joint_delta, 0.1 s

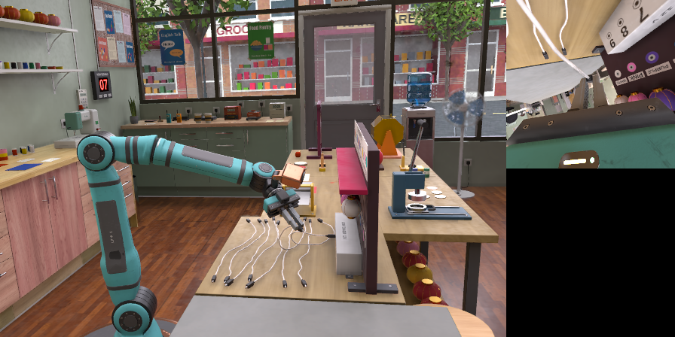R joints -16 -10 117 117 -55 -77, 659 -2 141, 61 -59 -53, 76 62 19, 10. Camera 837 -1277 611, -23 95 -22, 97 23 -4

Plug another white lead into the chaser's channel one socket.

R447489508493566455490
